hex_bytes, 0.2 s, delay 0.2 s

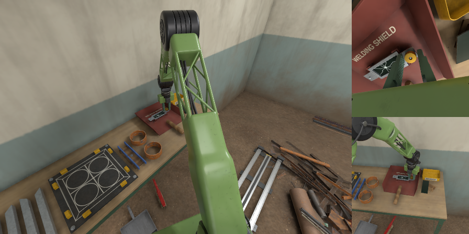R -71 678 904, 0 100 0, 91 0 42, 33. Base. Camera 1523, 0 64 77, 100 0 0

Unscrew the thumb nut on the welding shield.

800800800800800800CAD800800800
